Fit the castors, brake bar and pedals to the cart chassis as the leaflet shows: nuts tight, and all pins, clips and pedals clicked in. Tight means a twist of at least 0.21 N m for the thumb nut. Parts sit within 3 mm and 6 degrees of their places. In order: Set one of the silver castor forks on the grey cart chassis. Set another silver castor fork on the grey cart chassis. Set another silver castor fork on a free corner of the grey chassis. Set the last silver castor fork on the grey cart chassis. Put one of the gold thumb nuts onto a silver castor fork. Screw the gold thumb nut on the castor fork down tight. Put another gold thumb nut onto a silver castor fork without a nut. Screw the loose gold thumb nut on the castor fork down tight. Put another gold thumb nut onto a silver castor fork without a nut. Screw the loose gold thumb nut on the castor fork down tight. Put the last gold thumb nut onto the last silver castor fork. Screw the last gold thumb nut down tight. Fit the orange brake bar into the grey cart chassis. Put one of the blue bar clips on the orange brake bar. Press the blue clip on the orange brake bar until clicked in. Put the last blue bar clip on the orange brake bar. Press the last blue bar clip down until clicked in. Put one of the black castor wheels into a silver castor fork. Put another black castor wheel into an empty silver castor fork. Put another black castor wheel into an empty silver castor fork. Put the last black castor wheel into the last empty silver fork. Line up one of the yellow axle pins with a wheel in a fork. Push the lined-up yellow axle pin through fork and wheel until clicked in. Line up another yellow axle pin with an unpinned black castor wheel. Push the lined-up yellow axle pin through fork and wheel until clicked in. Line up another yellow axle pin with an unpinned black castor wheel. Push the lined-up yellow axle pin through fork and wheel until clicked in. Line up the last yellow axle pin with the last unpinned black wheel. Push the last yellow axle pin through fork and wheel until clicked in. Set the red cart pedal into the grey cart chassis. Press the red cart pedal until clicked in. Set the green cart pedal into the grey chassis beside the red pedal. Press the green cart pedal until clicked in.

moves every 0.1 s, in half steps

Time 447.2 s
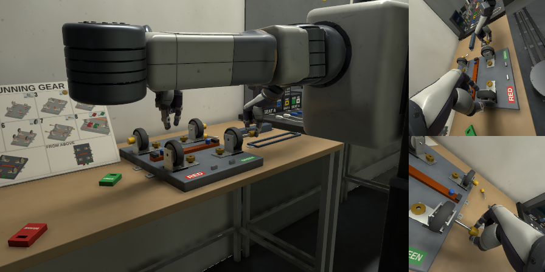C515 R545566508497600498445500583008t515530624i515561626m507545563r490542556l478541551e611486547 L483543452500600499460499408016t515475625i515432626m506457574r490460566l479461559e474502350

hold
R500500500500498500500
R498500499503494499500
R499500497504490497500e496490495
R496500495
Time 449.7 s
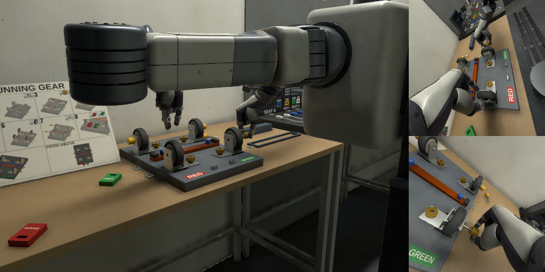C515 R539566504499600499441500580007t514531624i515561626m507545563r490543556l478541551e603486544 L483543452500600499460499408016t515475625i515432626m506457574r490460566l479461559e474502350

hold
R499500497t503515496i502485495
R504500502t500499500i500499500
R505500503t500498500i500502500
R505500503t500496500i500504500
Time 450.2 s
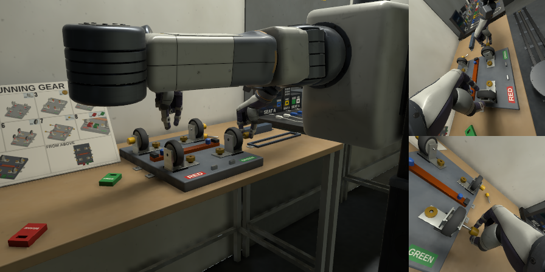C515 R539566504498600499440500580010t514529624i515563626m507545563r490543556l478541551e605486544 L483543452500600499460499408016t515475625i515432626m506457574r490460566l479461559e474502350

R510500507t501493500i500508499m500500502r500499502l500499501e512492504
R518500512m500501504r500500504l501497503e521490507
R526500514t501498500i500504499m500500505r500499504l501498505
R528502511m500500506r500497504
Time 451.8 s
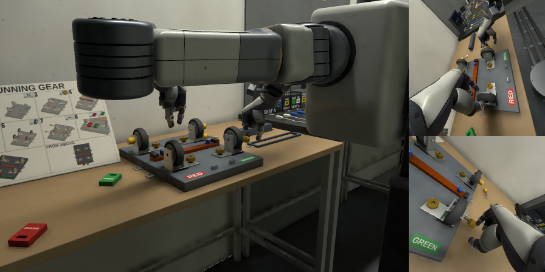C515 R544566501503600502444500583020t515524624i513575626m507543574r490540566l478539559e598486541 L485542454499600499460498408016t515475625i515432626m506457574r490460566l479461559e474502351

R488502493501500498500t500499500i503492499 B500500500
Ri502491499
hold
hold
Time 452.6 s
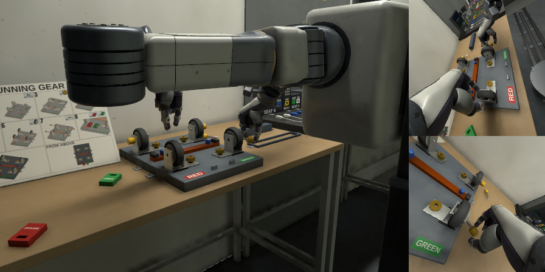C515 R542567500504600503444500583018t515523624i516568625m507543574r490540566l479539559e598486541 L483543452500600499460499408016t515475625i515432626m506457574r490460566l479461559e474502351

R496486507496498503500i499503500
R494480506i499503501
R493478505498500504500
R496482503498500504500
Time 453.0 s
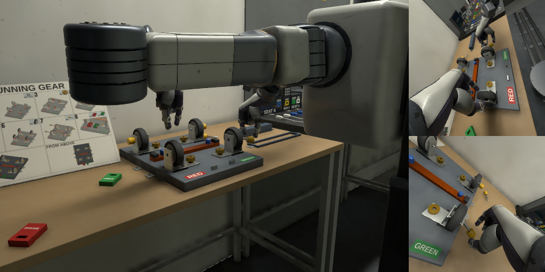C515 R541563501502600501443500582021t515522624i515572625m507543574r490540566l479539559e601485542 L483543453500600499460499408016t515475625i515432626m506457574r490460566l479461559e474502351

R499488502
R501492503
R500494500
hold
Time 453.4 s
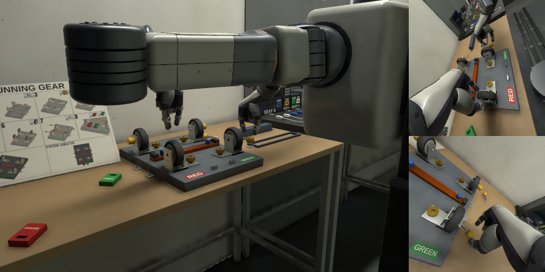C515 R541561501501600500443500582021t515522624i515572625m507543574r490540566l479539559e602484543 L483543453500600499460499408016t515475625i515432626m506457574r490460566l479461559e474502351

R498498499
hold
hold
hold
R510508503490514515500t501504500i501496500
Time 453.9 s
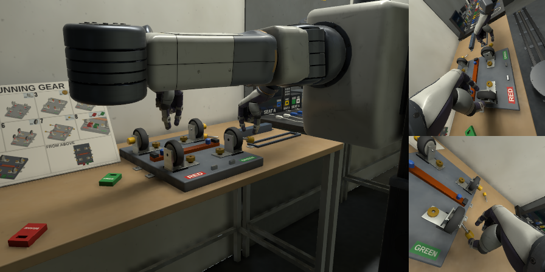C515 R541561501501600500443500582021t515522624i515572625m507543574r490540566l479539559e602484543 L483543453500600499460499408016t515475625i515432626m506457574r490460566l479461559e474502351

R519514508482526529500t501509498i501491498m500500498r500500498l500500499e542532523
R524524510478534538500t500501500i500499500m499500500r500500501l501500500e553548528
R522526509480532537500r500500501e545552522
R512530504489522526500r500500501l500500501
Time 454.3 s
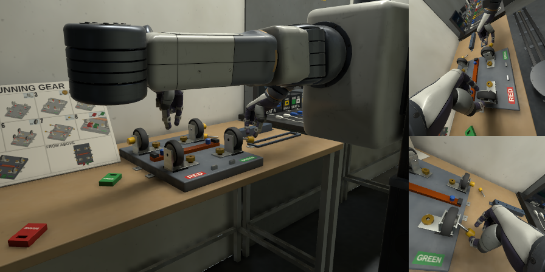C515 R544565502479597490460500592016t515525624i515569625m506543574r490540566l479539559e610492547 L483543453500600499460499408016t515475625i515432626m506457574r490460566l479461559e474502351

R498530499
R493524496t500499500
R495516497
R498508499
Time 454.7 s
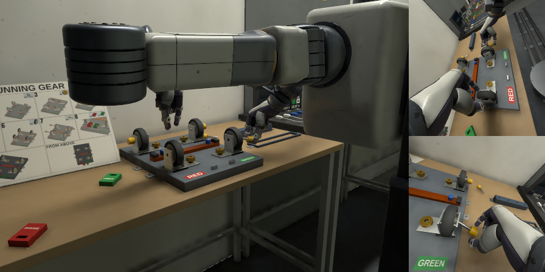C515 R543569502473596490464500593018t515523624i515570625m506543574r490540566l478539560e610497548 L483543452500600499460499408016t515475625i515432626m506457574r490460566l479461559e474502351

hold
hold
hold
Rt500505500i500495500
hold
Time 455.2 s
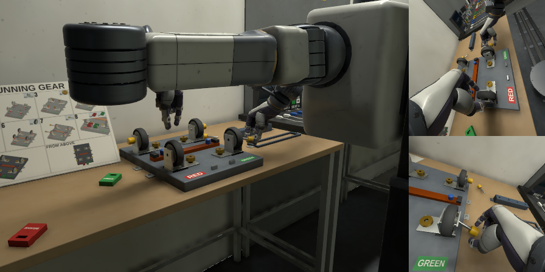C515 R543570502473596490464500593018t515524624i515570626m506543574r490540566l478539560e610497547 L483543452500600499460499408016t515475625i515432626m506457574r490460566l479461559e474502351

Ri500495500
Rt500504500i500494500
Rt500504500i500495500
Ri500494500
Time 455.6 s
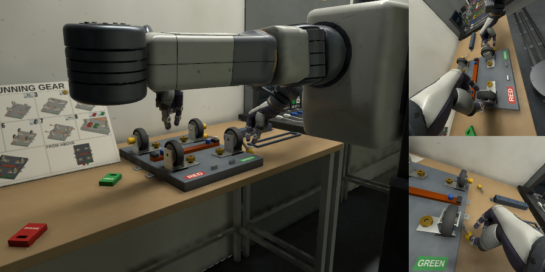C515 R543570502473596490464500593008t515530624i516563626m506543574r490540566l478539560e610497548 L483543453500600499460499408016t515475625i515432626m506457574r490460566l479461559e474502351

Rt500504500i500494500
Rt500504500i501494500
Rt500504500i501494500
Rt500504500i501494500
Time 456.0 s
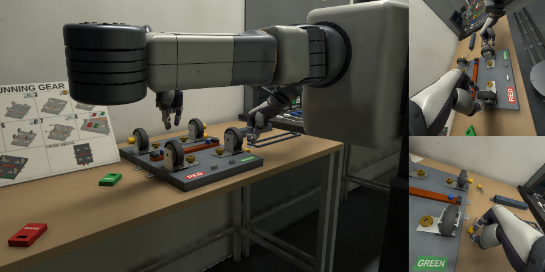C515 R543570502473596490464500593000t515534624i516556626m506543574r490540566l478539560e610497548 L483543453500600499460499408016t515475625i515432626m506457574r490460566l479461559e474502351

Rt500504500i501495499
Rt500504500i500496499
Rt500504500
R498496504502496496500t500504500
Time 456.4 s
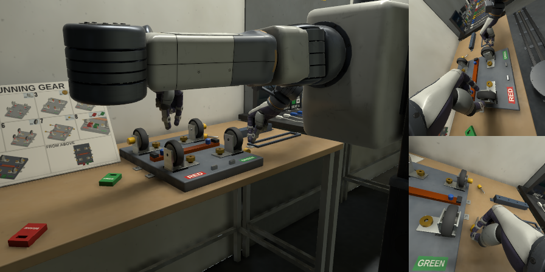C515 R543570502473596490464500593000t515538624i517552625m506543574r490540566l478539560e610497547 L483543452500600499460499408016t515475625i515432626m506457574r490460566l479461559e474502351

R497494505505490491500t500505500
R494490508510484485500t500504499i501495499
R494490508515478481500t500505498i501494498m501500497r500500497l501500498
R491488509517476480500l501500497e482456491
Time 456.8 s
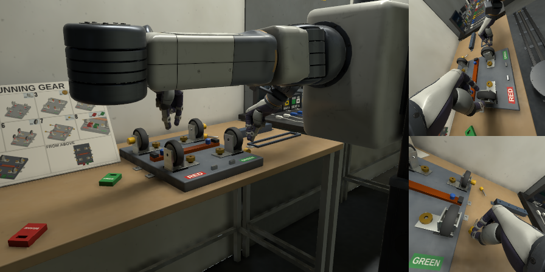C515 R542568504482598493455498589000t515540625i517551626m506543573r490540566l479539559e609493547 L483543453500600499460499408016t515475625i515432626m506457574r490460566l479461559e474502351

R491488509516474479500m500500497r500500497
R492490507514478482500m500500497r500500497l500500498
R493492505512482486500r500501498l500501498
R496494503507488490500
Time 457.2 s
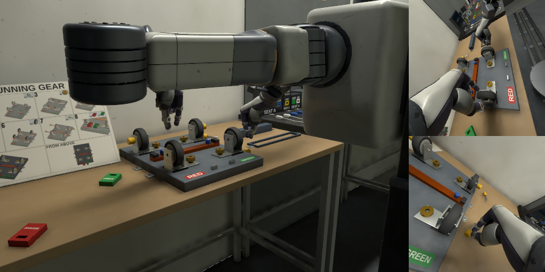C515 R541566505495600501442496581000t515540624i517551625m506543569r490540562l479540556e606486545 L483543452500600499460499408016t515475625i515432626m506457574r490460566l479461559e474502351

R497496501506492494500i501496499r500501499
Rt501504499
hold
hold
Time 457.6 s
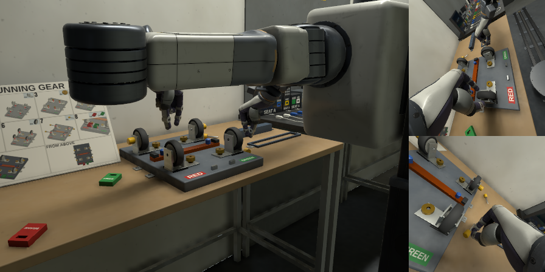C515 R541566506497600504439496579000t515539624i517551625m506543569r490541561l479540555e605485544 L483543452500600499460499408016t515475625i515432626m506457574r490460566l479461559e474502351

R509488514500492500500t500504498
R520474531498482499500
R541462560498466499500e632464525
R561456578498454499500e682464520
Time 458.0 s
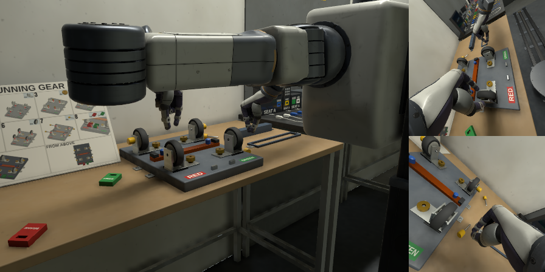C515 R544562511498600503430497572000t515539624i517550625m506543569r490541561l479540555e617481547 L483543452500600499460499408016t515475625i515432626m506457574r490460566l479461559e474502351

R580452588498444499500e720474504
R590454586499440497500e721490480
R590460573499444497500e697504462
R584466560498450499500i500497499e664514451
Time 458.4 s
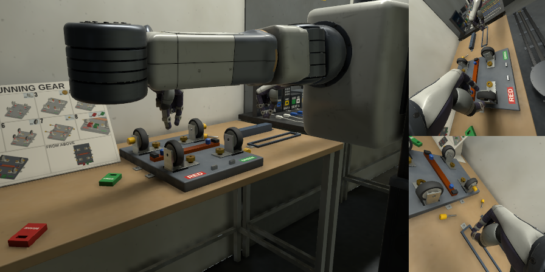C515 R561553527499600501409498541000t515539624i517550625m506543569r490541561l479540555e658478544 L483543453500600499460499408016t515475625i515432626m506457574r490460566l479461559e474502351

R579470551498454499500
R582472546501456498500e622552449
R587474542501456498500e610578450
R593474538499454497500t500504499e595586449
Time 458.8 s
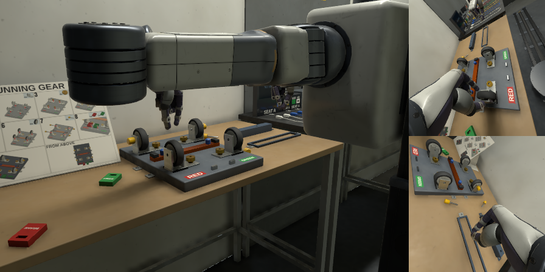C515 R577547536499600500401499513000t515539624i517550625m506543569r490541561l479540555e684488534 L483543452500600499460499408016t515475625i515432626m506457574r490460566l479461559e474502351

R603476537499452497500i501498499
R590480527501458498500
R568488516501468498500
R539496507500480496500i500500499
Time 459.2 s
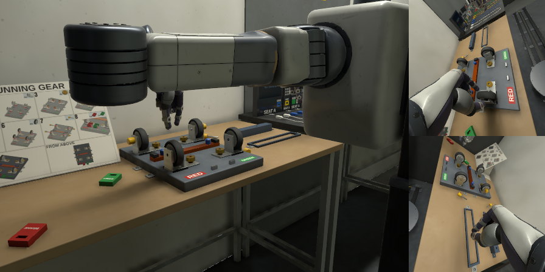C515 R594543542498600500401498486000t514538624i518549625m506543569r490541561l479540555e696500525 L483543452500600499460499408016t515475625i515432626m506457574r490460566l479461559e474502351

Rt500504499
Ri500501500m500500501r500500501l500500501
R500502500500500500500
Rl500499501
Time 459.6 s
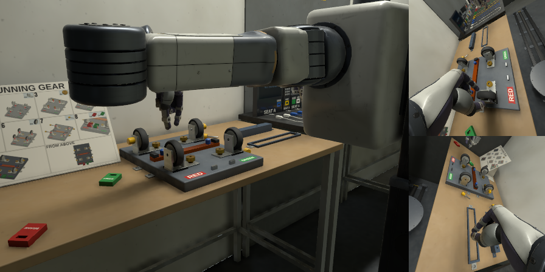C515 R596543542500600500402500482000t514538624i518549625m506543569r491541562l479540556e697500524 L483543453500600499460499408016t515475625i515432626m506457574r490460566l479461559e474502351

Rm500500501
hold
B500499501
Rt500504498 B500492508
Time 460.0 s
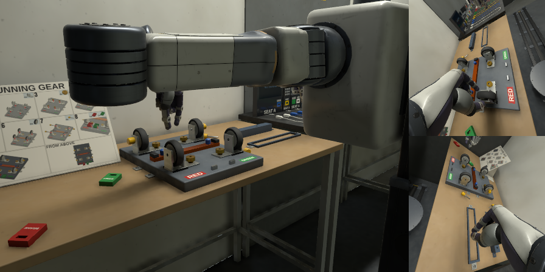C515 R597543542500600500402500482000t514538624i518549625m506543570r490541562l478539556e697501524 L483543452500600499460499408016t515475625i515432626m506457574r490460566l479461559e474502351

B500479521
B500464537
Rm500500499 B499451549
Rr499500499l500501499 B496443557
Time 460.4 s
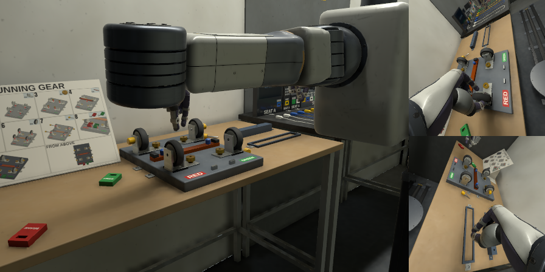C515 R595543549500600500404500473000t514538624i518549625m506543570r490541562l478539556e697501540 L490543449500600499468500405016t515475625i515432626m506457574r490460566l479461559e491502347

B494439561
Rm500501499 B492442559
B491448553
B491459543
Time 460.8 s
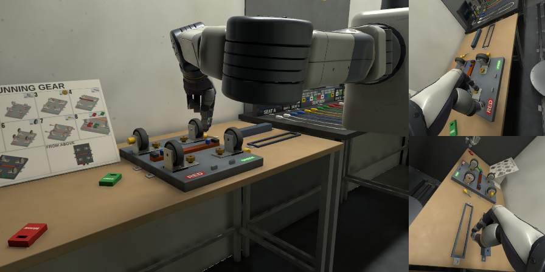C515 R594543560500600499410500457000t514538624i518549625m506544569r490541561l478540555e696500568 L508543444500600499485499401016t515475625i515432626m506457574r490460566l479461559e526502343

B493473528
B496488513
hold
hold
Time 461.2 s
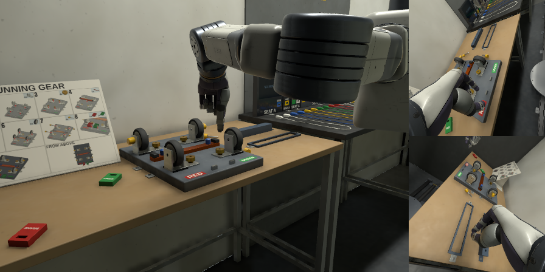C515 R594543563500600499412499452000t514538624i518549625m506544569r490541561l478540555e695501576 L514543442500600499490499400016t515475625i515432626m506457574r490460566l479461559e537502342

hold
hold
hold
hold
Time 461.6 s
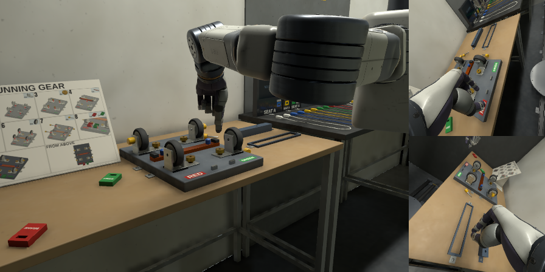C515 R594543562500600499412500452000t514538624i518549625m506544569r490541561l478540555e695501576 L513543442500600499490499400016t515475625i515432626m506457574r490460566l479461559e537502342

hold
L500494513500490500500t500503500i500497500
L504488531499478502500
L510486558500458504500
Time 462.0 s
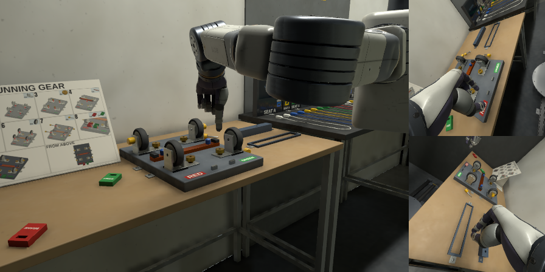C515 R593543562500600500412500452000t514538624i518549625m506544569r490541561l478540555e695501576 L514542444500600499497499400019t515477625i515430626m506457574r490460566l479461559e535502344

L517490579499442506500
L520494594499430506500
L521498597500426504500
L523502598500424504500
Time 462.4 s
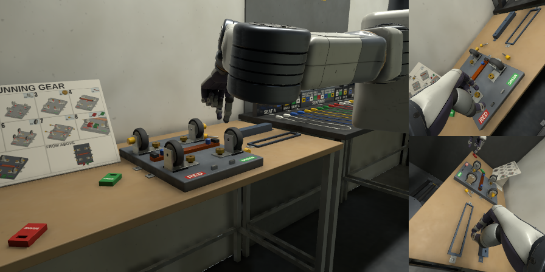C515 R594543562500600500412500452000t514538624i518549625m506544569r490541561l478540555e695501576 L517541461497600497538498407020t515478625i515429626m506457574r490460566l479461559e523503357

L527504598499422506500e407494666
L532506598496420507500
Ri500502500 L533510595496420507500
Rt500503498e500502500 L537516592495420504500e466484713
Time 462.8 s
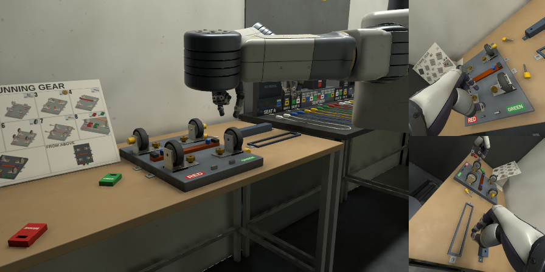C515 R593543562500600500412500452000t514538624i518549625m506544569r490541561l478540555e695500576 L523542479496600493579499439020t515478625i515429626m506457574r490460566l479461559e507502392

L541522590494420503500e494460712
L544526587494420503500e517444699
Ri500502500 L545532585494422503500e540438684
Rt500504499 L547544582495424502500e556452668
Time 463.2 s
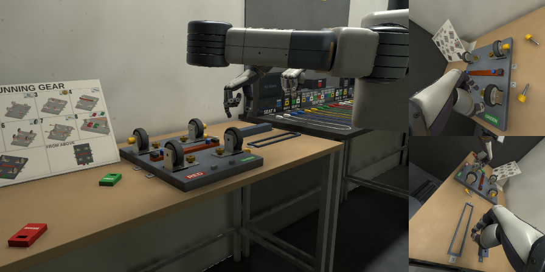C515 R594544562500600500412500452000t514537623i518549625m506544569r490541561l478540555e695500576 L531547496499599488599500487020t515478625i515429626m506457574r490460566l479461559e509494431

L547558577494426499500e565466650
L542584561496438498500e564482622
Ri500502500 L531604544498454499500e553508592
L517600523500474500500e532530555
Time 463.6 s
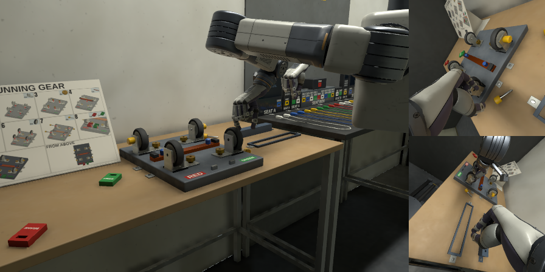C515 R594544563500600499412500452000t514537623i518549625m506544569r490541561l478540555e695501576 L539562508504599485596500529020t515478625i515429626m506457574r490460566l479461559e521490456

Ri500502500 L506578510
Ri500502500 L499544502
Ri500502500 L501522498
Ri500502500 L503506499
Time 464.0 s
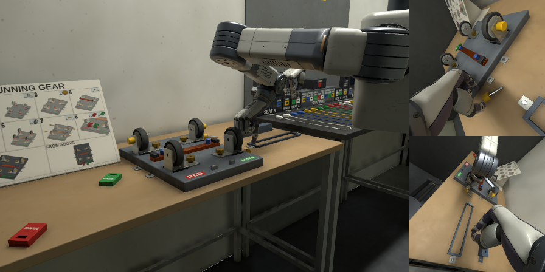C515 R593543562500600500412500452000t514537623i518549625m506544569r490541561l478540555e695501576 L540573509505599485594500533020t515478625i515429626m506457574r490460566l479461559e523495459

Ri500502500
Ri500502500 L500502500
Ri500502500
Ri500502500
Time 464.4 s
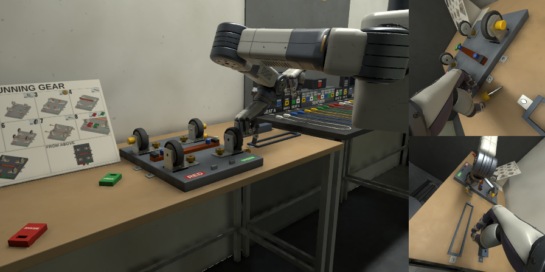C515 R594543562500600499412500452000t514537623i518549625m506544569r490541561l478540555e695501576 L540574509505599486594500533020t515478625i515429626m506457574r490460566l479461559e523496459

Ri500502500
Ri500502500
Ri500502500 L500504500
Ri500502500 L500514500
Ri500502500 L500526500
L500536500
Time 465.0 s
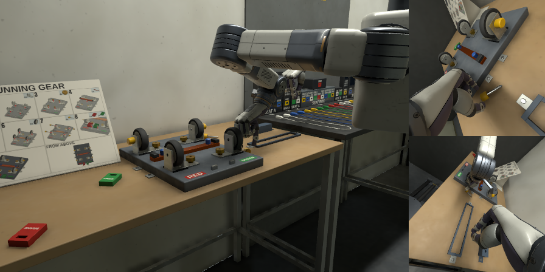C515 R594543562500600499412500452000t514537623i518549625m506544569r490541561l478540555e695501576 L540576509505599485594500533020t515478625i515429626m506457574r490460566l479461559e523497459

L500534500
L500524500
L499512502
L500506500
